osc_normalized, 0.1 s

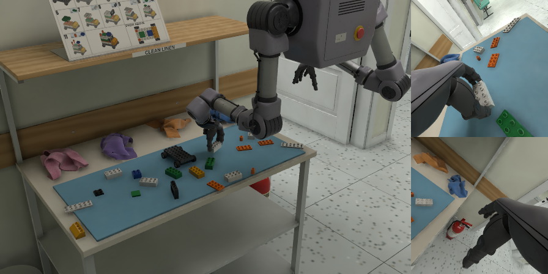R 330 -310 237, 0 0 -100, 100 0 0, 96, tips 15 -12 123, 26 105 124, 5 106 125, -16 106 122, -40 102 103. L 383 162 63, 0 1 -100, -38 92 1, 57, tips 14 -11 125, 24 -83 126, 5 -83 125, -11 -40 61, -27 -38 55. Base. Camera -948 1187 935, 72 -53 -44, -60 -80 -1

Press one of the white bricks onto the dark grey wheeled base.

[0.000, 0.000, 0.000, 0.000, 0.000, 0.000, -1.00, 0.000, 0.000, 0.000, 0.000, 0.000, 0.000, 0.000, 0.000, 0.000, 0.000, 0.000, 0.000, 0.000, 0.000, 0.000, 0.038, 0.044, 0.017, -0.004, -0.005, 0.116, 0.11, 0.000, 0.000, 0.000, 0.000, 0.000, 0.000, 0.000, 0.000, 0.000, 0.000, 0.000, 0.000, 0.000, 0.000, 0.000, 0.000, 0.000, 0.000]
